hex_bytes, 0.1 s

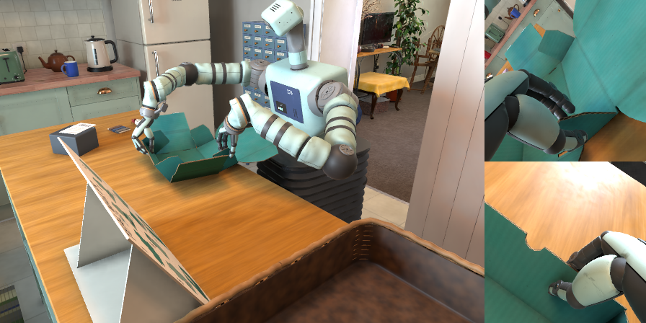R -318 476 1134, 32 94 -10, -88 26 -40, 0, tips 13 33 104, 18 42 105, 4 42 105. L -51 451 1065, -5 100 8, 56 9 -83, 22, tips 13 -22 105, 18 -57 105, 3 -57 105. Base. Camera 522, -1 41 91, 100 1 0

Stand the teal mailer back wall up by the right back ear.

800800800800800800FF78008008008008008008008008008008008008007FE7EDD5780080080080080C800800810800800800800
